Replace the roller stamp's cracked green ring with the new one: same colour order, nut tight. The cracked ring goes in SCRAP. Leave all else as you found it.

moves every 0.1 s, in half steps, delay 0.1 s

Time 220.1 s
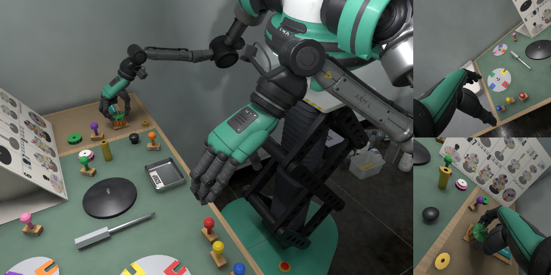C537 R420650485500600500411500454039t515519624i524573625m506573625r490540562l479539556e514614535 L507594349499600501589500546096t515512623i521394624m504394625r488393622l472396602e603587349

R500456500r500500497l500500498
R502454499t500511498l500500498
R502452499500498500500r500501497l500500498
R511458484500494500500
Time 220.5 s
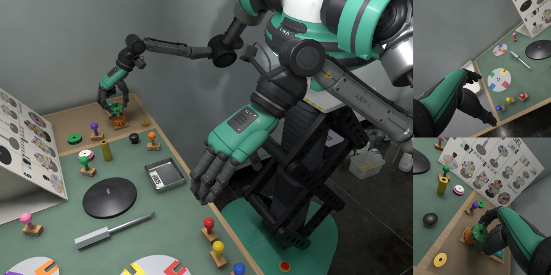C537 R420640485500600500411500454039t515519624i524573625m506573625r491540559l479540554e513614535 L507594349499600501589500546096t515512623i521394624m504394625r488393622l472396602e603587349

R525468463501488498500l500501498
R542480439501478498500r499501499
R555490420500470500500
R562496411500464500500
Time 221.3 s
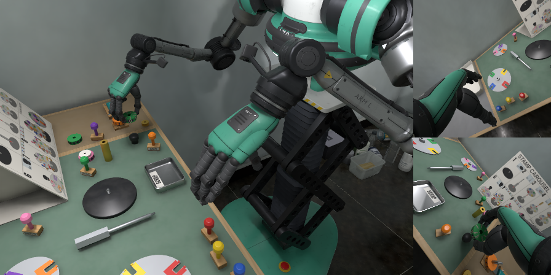C537 R439634457500600501437500422039t515519624i524573625m506573625r490542556l478542551e510614531 L507594349499600501589500546096t515512623i521394624m504394625r488393622l472396602e603587349

R563500407499452498500
R563498407501452498500e482502452
R561498409500454500500
R561504409498456499500
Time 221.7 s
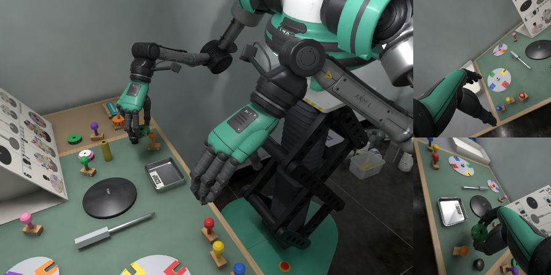C537 R452634437500600501468501405039t515519624i524573625m506573625r490542556l478542551e507614523 L507594349499600501589500546096t515512623i521394624m504394625r488393622l472396602e603587349

R560510411498460499500
R552528425498466499500
R538554444498470499500
R524568467500478500500
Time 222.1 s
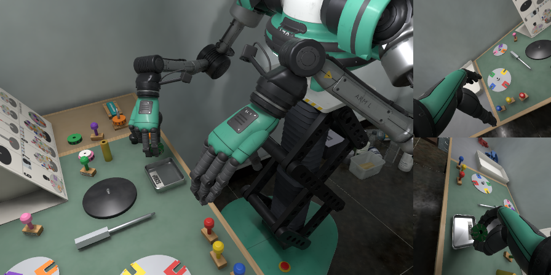C537 R463639420500600500495500400039t515519624i524573625m506573625r490542556l478542551e504614512 L507594349499600501589500546096t515512623i521394624m504394625r488393622l472396602e603587349

R510562486500488500500
R502542499
R499520502498498499500
hold
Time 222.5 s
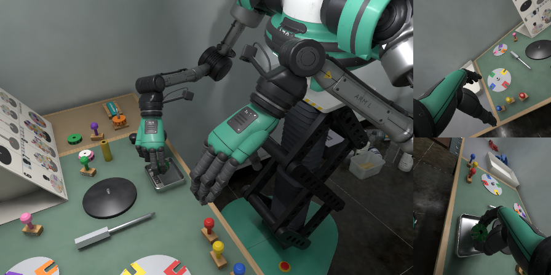C537 R466650417500600501503501400039t515519624i524573625m506573625r490542556l478542551e506615510 L507594349499600501589500546096t515512623i521394624m504394625r488393622l472396602e603587349

R500498500
hold
R502500501
R502506501
R504508499
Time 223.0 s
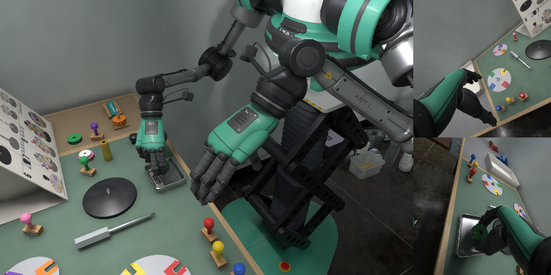C537 R466650417500600500503500400039t515519624i524573625m506573625r490542556l478542551e506615510 L507594349499600501589500546096t515512623i521394624m504394625r488393622l472396602e603587349

R506510500
R506508500
R506510500
R504510499
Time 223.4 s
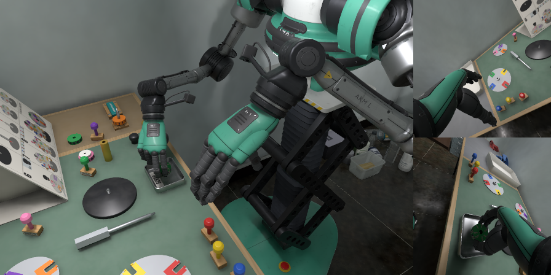C537 R467652417500600500503500400039t515519624i524573625m506573625r490542556l478542551e507616511 L507594349499600501589500546096t515512623i521394624m504394625r488393622l472396602e603587349

R502510499
R500510500
R500510500
R502510501
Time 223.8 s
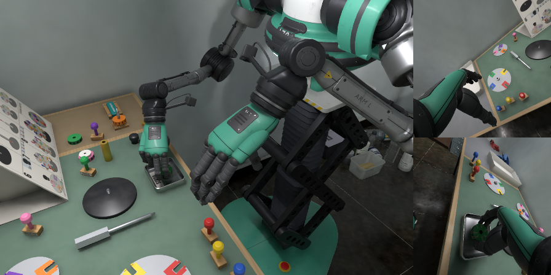C537 R467654417500600500503500400039t515519624i524573625m506573625r490542556l478542551e508616511 L507594349499600501589500546096t515512623i521394624m504394625r488393622l472396602e603587349

R502510501
R500510500
R500510500
R500510500
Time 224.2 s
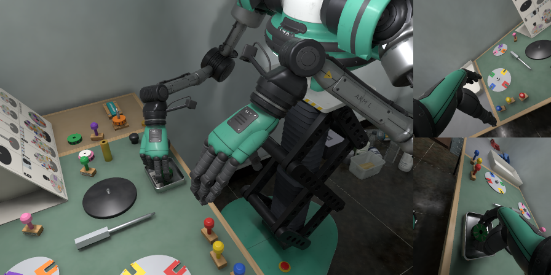C537 R467657417501600500503500400039t515519624i524573625m506573625r490542556l478542551e508616511 L507594349499600501589500546096t515512623i521394624m504394625r488393622l472396602e603587349

R500510500
R500500500
hold
hold
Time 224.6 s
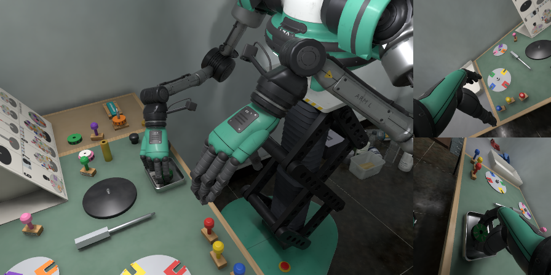C537 R468657417500600500503500400039t515519624i524572625m506572625r490542556l478542551e508616511 L507594349499600501589500546096t515512623i521394624m504394625r488393622l472396602e603587349

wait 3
Rt501510499i500496500m500495499r500501500
Rt501504500i500498500m500498500
Rt500499500i500501500m500501500r500499500
R499500502t500499500m500501500r500499500
Rt500498500i500502500m500502500
